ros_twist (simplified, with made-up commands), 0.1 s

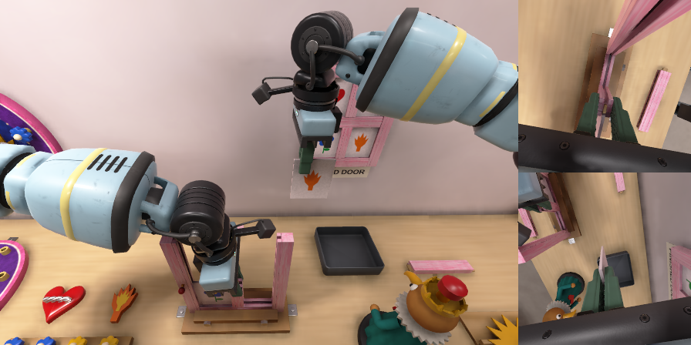R 541 -90 1097, 0 0 -100, 100 -1 0, 3. L 409 42 907, 0 -19 -98, -100 0 0, 18. Base. Camera 187 -1 1354, 79 -1 -61, -1 -100 0

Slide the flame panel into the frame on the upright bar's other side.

right_twist: {linear: {x: 0.000, y: 0.000, z: 0.000}, angular: {x: 0.00, y: 0.00, z: 0.00}}
right_gripper: {position: 0.000}
left_twist: {linear: {x: 0.000, y: 0.000, z: 0.000}, angular: {x: 0.00, y: 0.00, z: 0.00}}
left_gripper: {position: 0.000}
cmd_vel: {linear: {x: 0.000, y: 0.000}, angular: {z: 0.00}}
